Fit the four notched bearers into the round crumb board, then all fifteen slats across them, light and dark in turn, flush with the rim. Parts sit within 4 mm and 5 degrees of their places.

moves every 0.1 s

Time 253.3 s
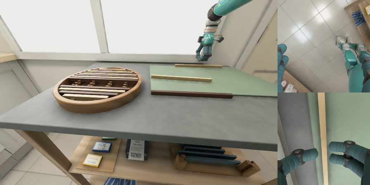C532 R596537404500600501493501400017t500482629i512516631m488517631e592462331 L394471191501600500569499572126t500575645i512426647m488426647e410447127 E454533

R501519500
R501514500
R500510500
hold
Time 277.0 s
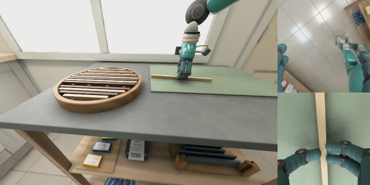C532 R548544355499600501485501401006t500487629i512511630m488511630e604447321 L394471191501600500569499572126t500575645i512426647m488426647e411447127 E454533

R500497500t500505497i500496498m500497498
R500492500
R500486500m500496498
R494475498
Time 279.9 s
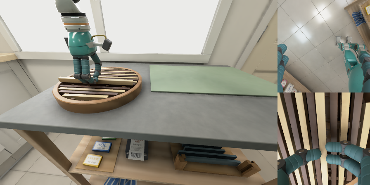C532 R460536326499600510492510401006t500487629i512511630m488511630e533465336 L394470191501600500569499572126t500575645i512426647m488426647e411447127 E454533

R500509499
R500507499
R500504499
R500502498
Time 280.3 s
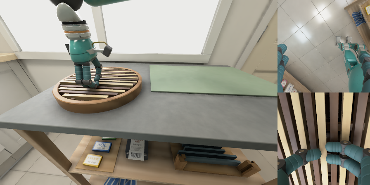C532 R460539326499599512492512401006t500487629i512511630m488511630e532466336 L394470191501600500569499572126t500575645i512426647m488426647e411447127 E454533

R500501499494500500500
R500500502488500501500
R500501503491500501500
hold
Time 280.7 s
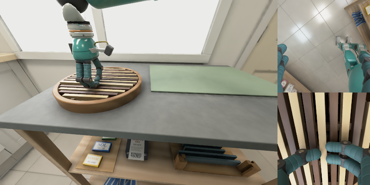C532 R460539326498600501492501400006t500487629i512511630m488511630e534468336 L394470191501600500569499572126t500575645i512426647m488426647e411447127 E454533

hold
R500500500
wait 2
Rt500503499i500498500m500498499
R500499500t500500499i500499500m500499500
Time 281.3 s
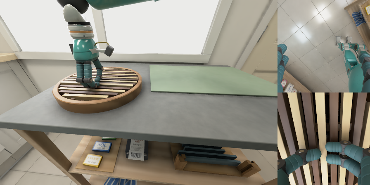C532 R460539326498600501492501400006t500487629i512511631m488511630e534468336 L394470191501600500569499572126t500575645i512426647m488426647e411447127 E454533

R500497500t500498500i500502500m500502500
R500494500t500497500i500503500m500503500
R500488500t500494500i500506500m500506500
R500480500t500487501i500514500m500514500
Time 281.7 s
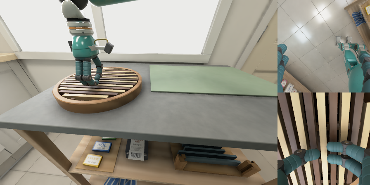C532 R460537326498600501492501400012t500484629i512514631m488514630e534466336 L394470191501600500569499572126t500575645i512426647m488426647e411447127 E454533

R502465500t500481502i500521503m500521503
R504452501t500481508i500526514m500526514
R506446502t500477515i500523515m500523515
R510446503
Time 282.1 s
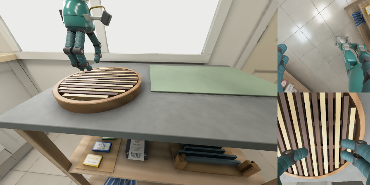C532 R462518326498600501492501400063t500461638i512541643m488541643e537457336 L394470191501600500569499572126t500575645i512426647m488426647e411447127 E454533

R516448505499500499500i500506504m500506504
R524453507i500502501e522474499
R535465511
R545478514
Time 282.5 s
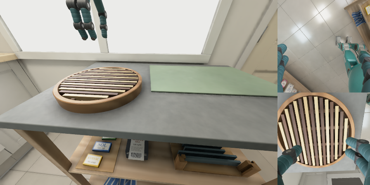C532 R472498330498600501492501400079t500451646i512548647m488548647e547447336 L394470191501600500569499572126t500575645i512426647m488426647e411447127 E454533

R550491516
R549497515
R539500511
R525500508
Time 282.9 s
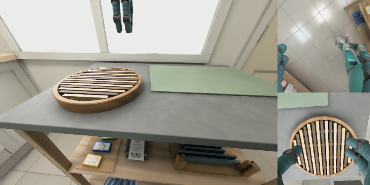C532 R492495336498600501492500400079t500451645i512548647m488547647e567446336 L394470191501600500569499572126t500575645i512426647m488426647e410447127 E454533

R512500504
hold
hold
hold
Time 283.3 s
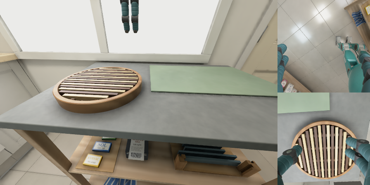C532 R495495337499600500492500400079t500451645i512548647m488547647e570445335 L394470191501600500569499572126t500575645i512426647m488426647e411447127 E454533

hold
hold
hold
hold
